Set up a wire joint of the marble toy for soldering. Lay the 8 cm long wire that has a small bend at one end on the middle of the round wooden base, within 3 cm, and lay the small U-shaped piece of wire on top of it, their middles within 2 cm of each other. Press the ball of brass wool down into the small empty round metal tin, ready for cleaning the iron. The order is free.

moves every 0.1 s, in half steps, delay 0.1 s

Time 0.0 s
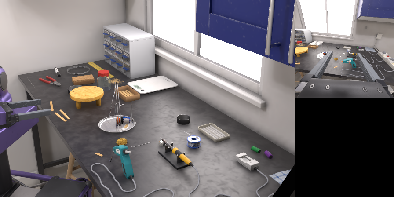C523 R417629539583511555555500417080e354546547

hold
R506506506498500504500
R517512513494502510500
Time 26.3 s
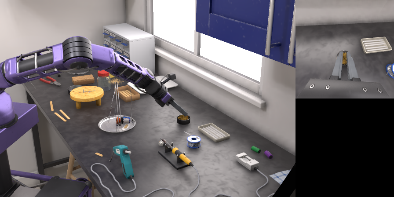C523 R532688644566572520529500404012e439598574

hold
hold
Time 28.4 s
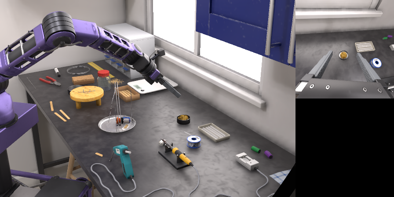C523 R522661641567572520529500404080e427576568

done
